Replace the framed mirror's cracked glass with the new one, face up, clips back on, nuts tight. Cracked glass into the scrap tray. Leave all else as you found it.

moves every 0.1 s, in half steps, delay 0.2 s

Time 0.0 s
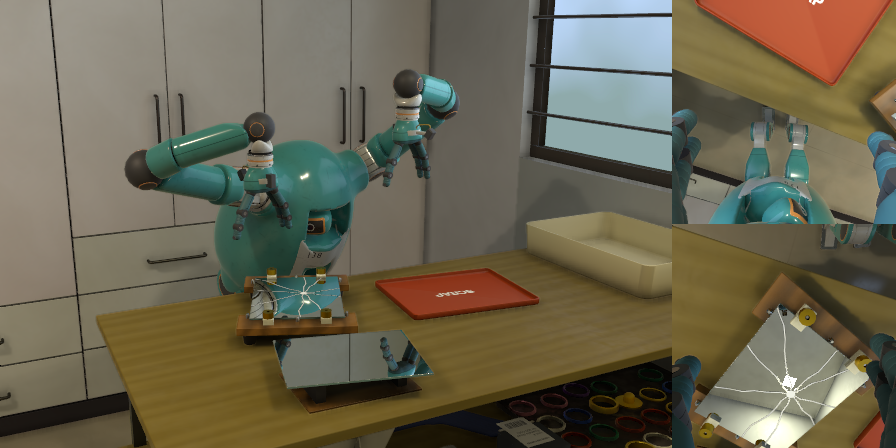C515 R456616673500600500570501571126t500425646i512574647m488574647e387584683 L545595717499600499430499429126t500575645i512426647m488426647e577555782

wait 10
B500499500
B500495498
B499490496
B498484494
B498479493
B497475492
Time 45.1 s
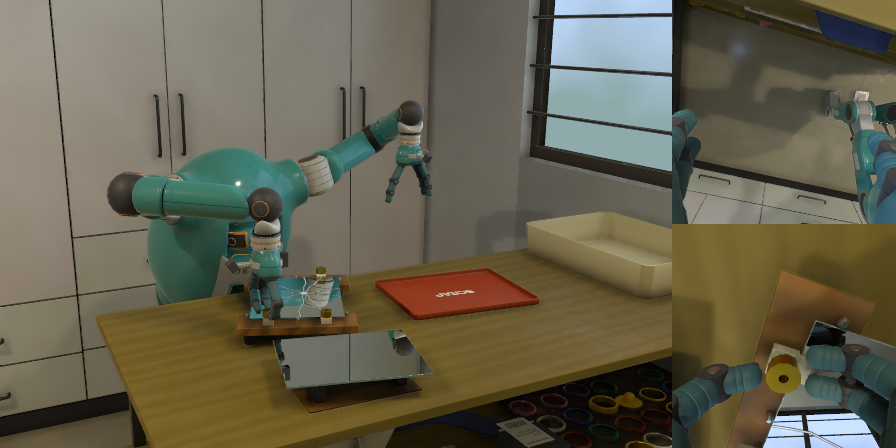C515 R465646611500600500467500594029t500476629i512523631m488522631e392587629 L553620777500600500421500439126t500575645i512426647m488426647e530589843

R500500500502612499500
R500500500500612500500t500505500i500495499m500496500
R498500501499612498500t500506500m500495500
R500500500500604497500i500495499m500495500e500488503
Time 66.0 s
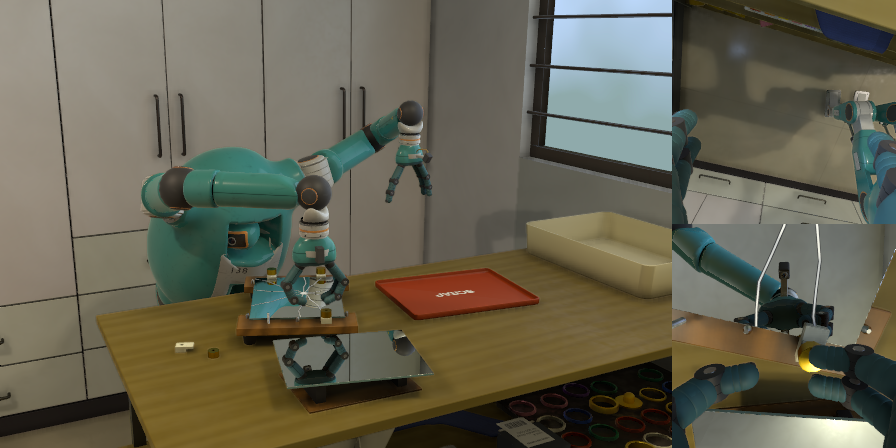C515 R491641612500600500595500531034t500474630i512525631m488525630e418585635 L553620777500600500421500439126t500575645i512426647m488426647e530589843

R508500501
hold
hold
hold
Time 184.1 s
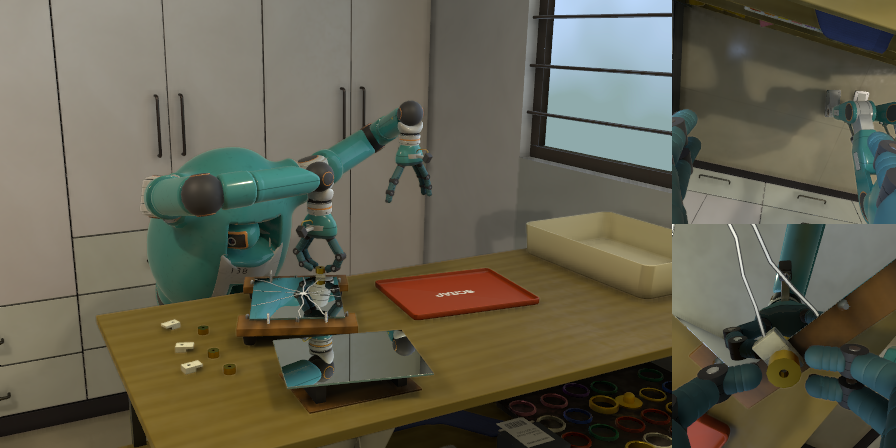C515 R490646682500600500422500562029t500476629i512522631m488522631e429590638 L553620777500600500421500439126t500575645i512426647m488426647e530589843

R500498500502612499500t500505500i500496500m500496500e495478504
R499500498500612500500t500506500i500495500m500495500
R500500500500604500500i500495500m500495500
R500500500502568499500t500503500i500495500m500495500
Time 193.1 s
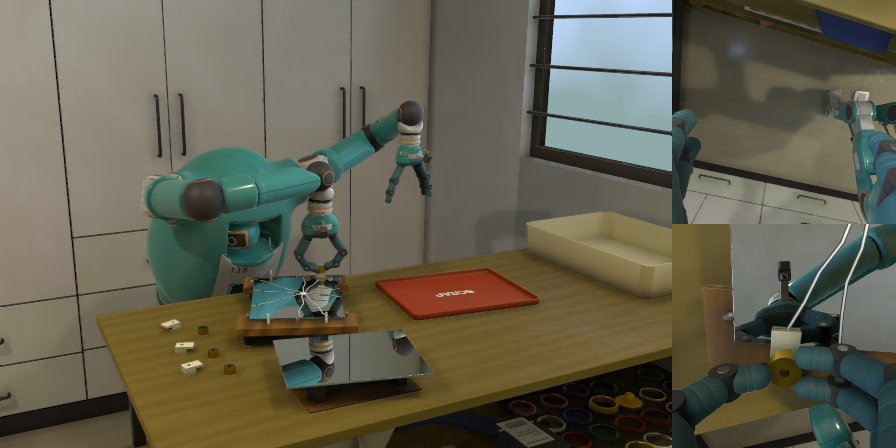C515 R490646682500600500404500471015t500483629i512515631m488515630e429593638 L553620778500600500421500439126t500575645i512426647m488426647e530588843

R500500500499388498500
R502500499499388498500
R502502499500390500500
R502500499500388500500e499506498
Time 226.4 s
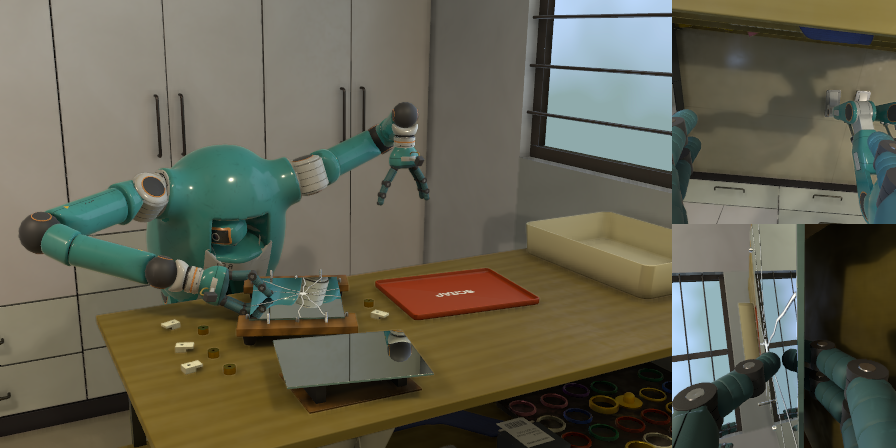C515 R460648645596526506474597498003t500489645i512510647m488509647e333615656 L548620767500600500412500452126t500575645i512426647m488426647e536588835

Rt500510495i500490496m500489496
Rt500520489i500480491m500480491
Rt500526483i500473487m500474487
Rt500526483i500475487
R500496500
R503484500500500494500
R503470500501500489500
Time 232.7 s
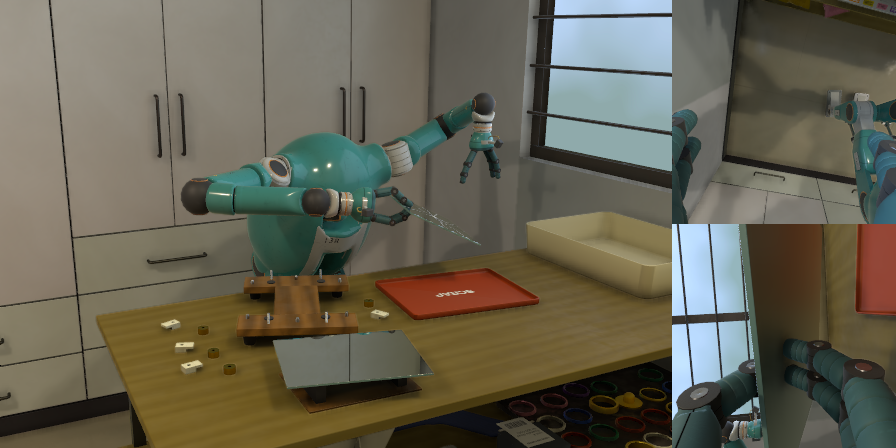C515 R547613714598509517492600498000t500491645i512506646m488506646e415607711 L619620846500600500419500442126t500575645i512426647m488426647e598588912

B496522504
B497519503
B497515503
B498512502
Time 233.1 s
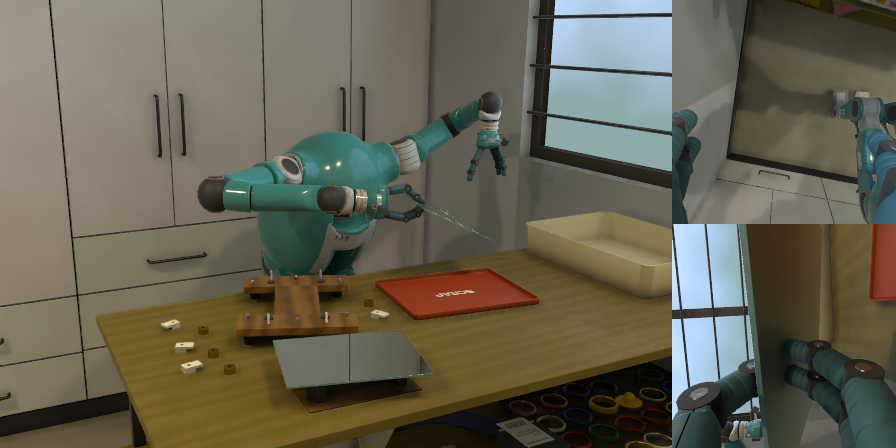C515 R556613722598509519492600498000t500491645i512506646m488506646e424607718 L626620855500600500419500441126t500575645i512426647m488426647e604588921

B498509502
B499506501
hold
Rt500531477m500482492
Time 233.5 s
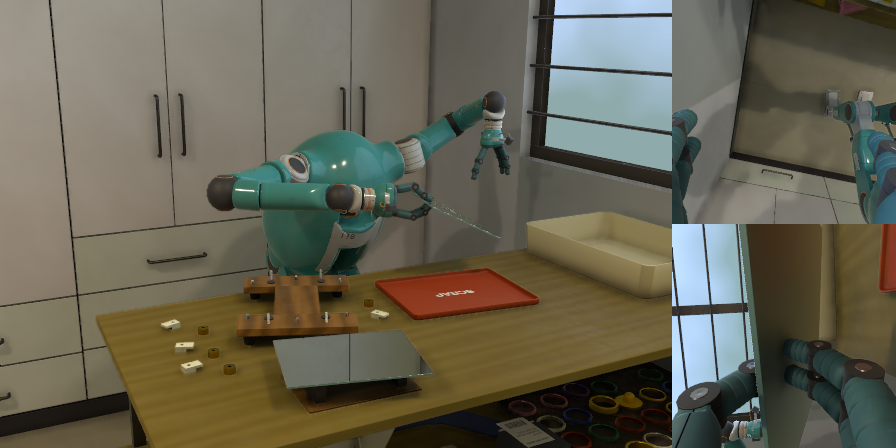C515 R560613727598508519492600498000t500491645i512506646m488506646e428607721 L630620860500600500420500440126t500575645i512426647m488426647e608588925

hold
hold
hold
R504500489501514502500
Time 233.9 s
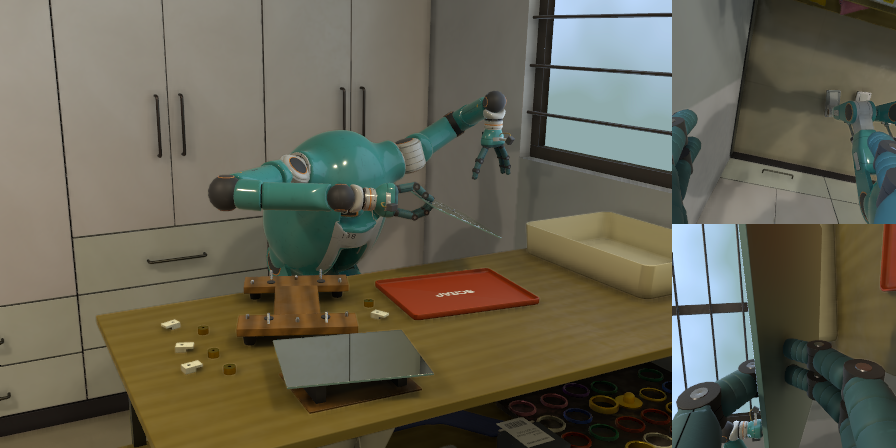C515 R561613727598508519492600498000t500491645i512506646m488506646e429607722 L630620860500600500420500440126t500575645i512426647m488426647e608588926

R508502475504528505500
R506500471505530503500
R506498474505530503500
R506498471504532505500
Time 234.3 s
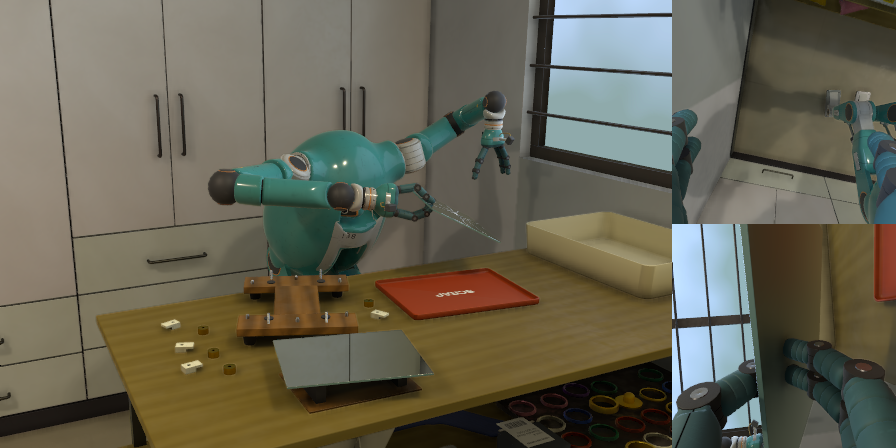C515 R562614724599511510489599500000t500491645i512507646m488507646e429601722 L630620860500600500420500440126t500575645i512426647m488426647e608588926

R508498469504534505500
R508500469505534506500
R509500468504534507500
R508500467504534507500
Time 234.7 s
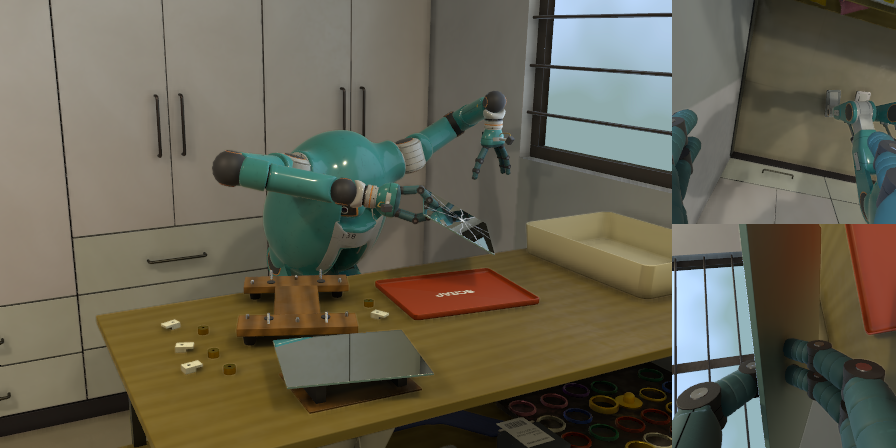C515 R563615717598515487485599507000t500491645i512507646m488507646e433590722 L630620860500600500420500440126t500575645i512426647m488426647e608588926

R509500468505536506500
R509500468504536505500
R509500468502534506500
R511500467502536506500e557480490
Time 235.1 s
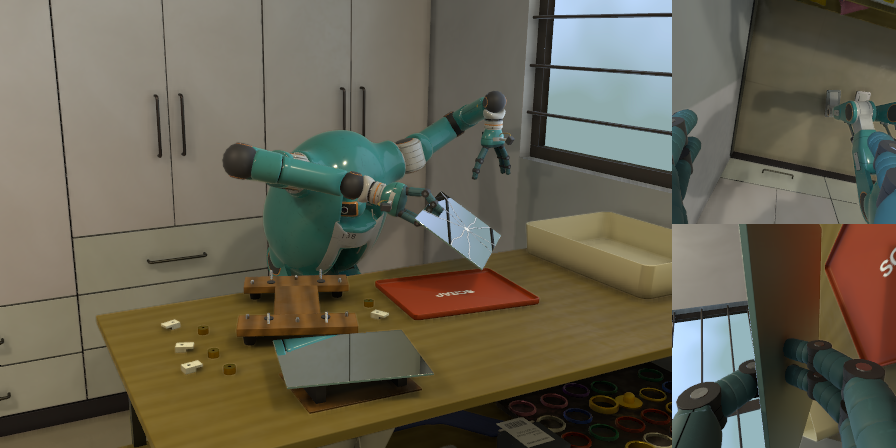C515 R565616709590523463482597516000t500491645i512507646m488507646e441585720 L630620860500600500420500440126t500575645i512426647m488426647e608588926

R511500467505536506500
R511500467505536506500
R509500468504534505500t500532477i500482493
R511500467502534506500
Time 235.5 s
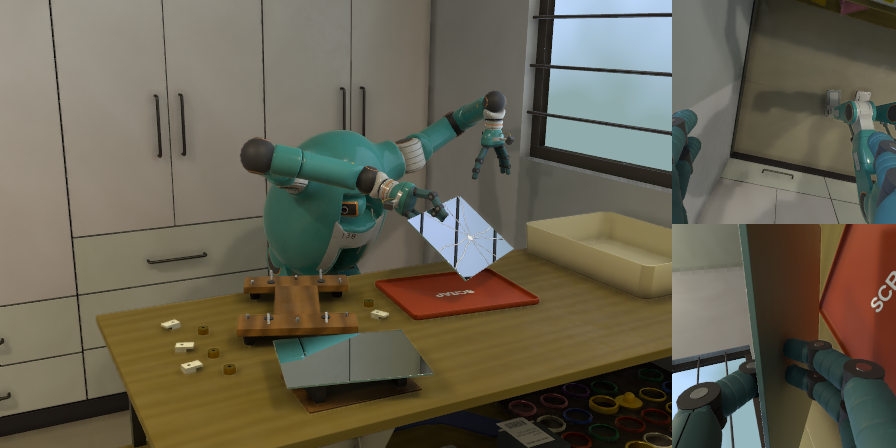C515 R567617702576530442481595524000t500491645i512507646m488507646e452582718 L630620860500600500420500440126t500575645i512426647m488426647e608588926

R511502467502534506500
R512502468504536507500
R512500468504536507500
R511500470502534506500
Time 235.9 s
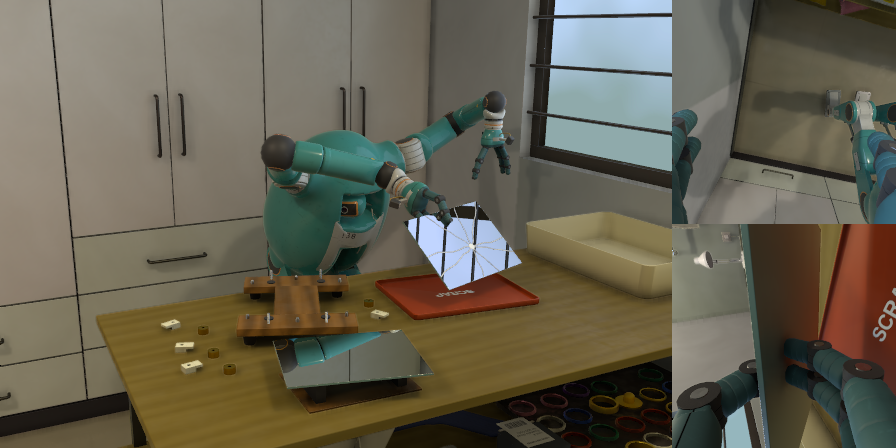C515 R569619694557536426482593532000t500491645i512507646m488507646e466580717 L630620860500600500420500440126t500575645i512426647m488426647e608588926

R508502469502532506500e563494512
R507500478501524504500
R503498492
R500496500499502498500
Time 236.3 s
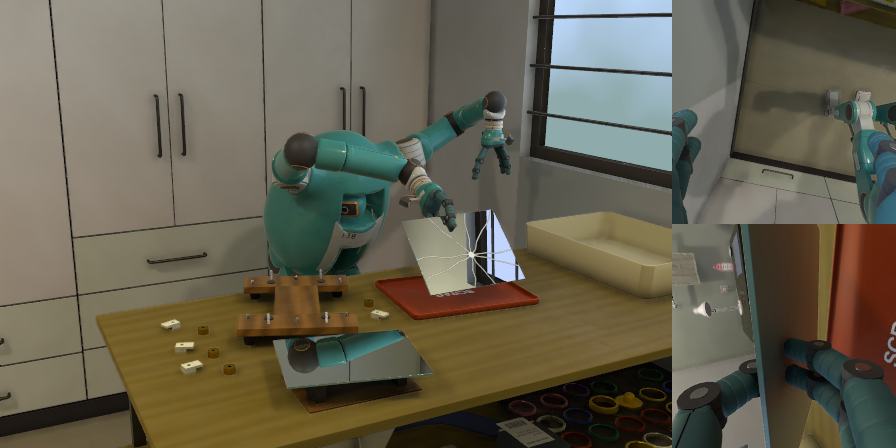C515 R571620686533542416486591540000t500491645i512507646m488507646e480579719 L630620860500600500420500440126t500575645i512426647m488426647e608588926

hold
R500498500497500500500
hold
hold
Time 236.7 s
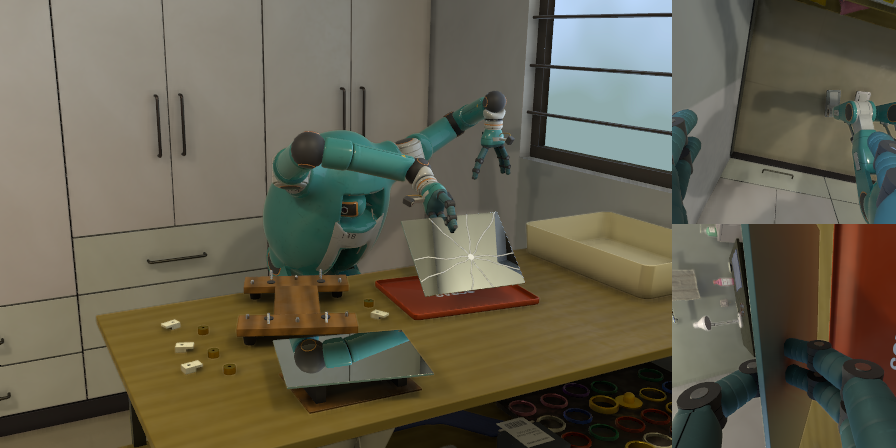C515 R571620685529543415487590541000t500491645i512507646m488507646e483578720 L630620860500600500420500440126t500575645i512426647m488426647e608588926

hold
R498496501
R497496503497500500500
hold
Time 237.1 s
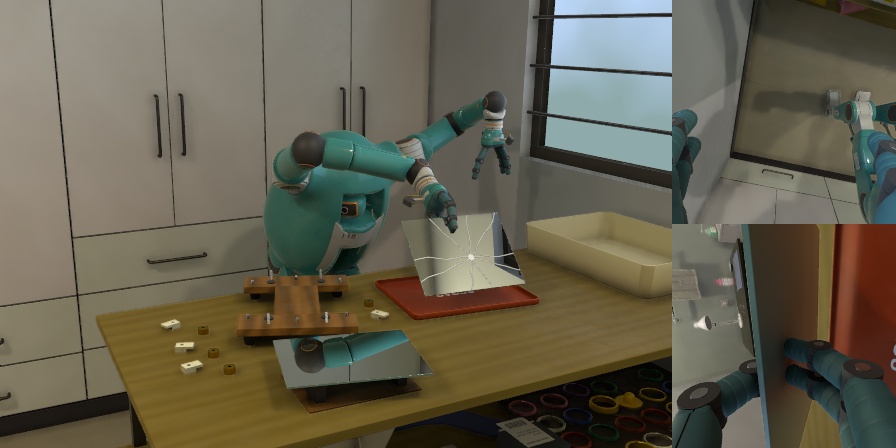C515 R572620685529543414487590541000t500491645i512507646m488507646e483578720 L630620860500600500420500440126t500575645i512426647m488426647e608588926

hold
R497500500
R493512504503500500500t500532476i500482492m500482493
R488524508507500502500
R489526509507500502500
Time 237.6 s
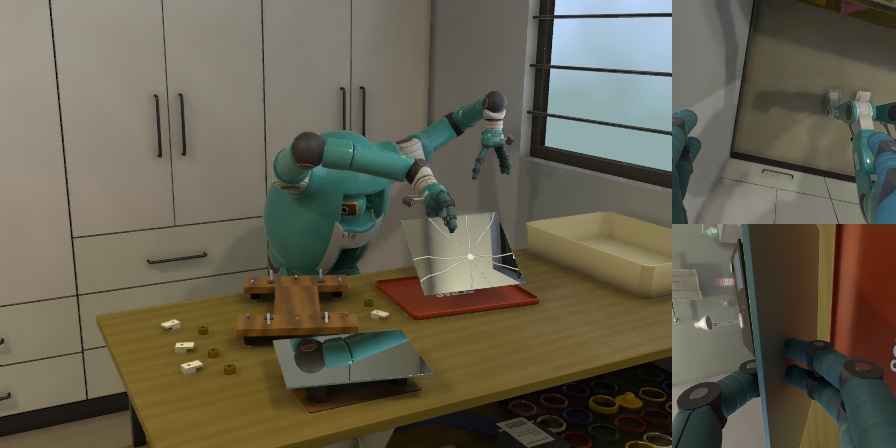C515 R571620685529542414487591540000t500491645i512507646m488507646e483578720 L630620860500600500420500440126t500575645i512426647m488426647e608588926

R491520508504500502500
R495514504504500502500
R497512500507500502500t500525483i500486494m500486494
R500506500t500509495i500495498m500495498
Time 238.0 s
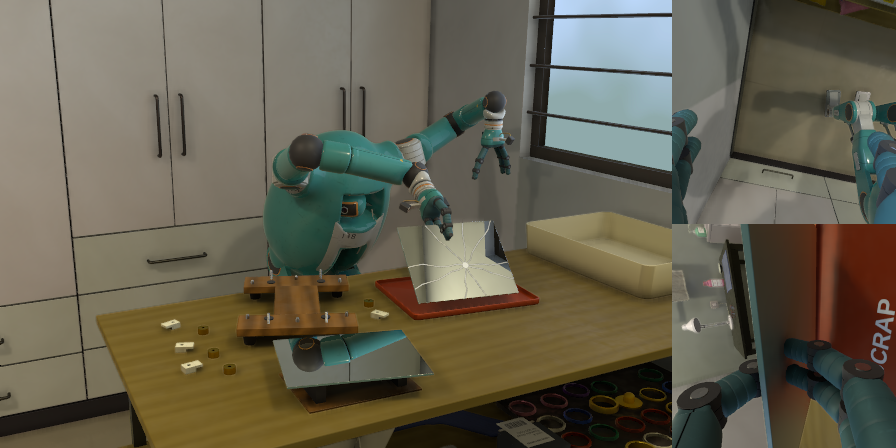C515 R569626686528547417485588545000t500491645i512507646m488507646e482580719 L630620860500600500420500440126t500575645i512426647m488426647e608588926

Rt500499500i500501500m500501500
Rt500498500i500502500m500502500
Rt500497500i500502500m500503500
Rt500497500i500503500m500503500
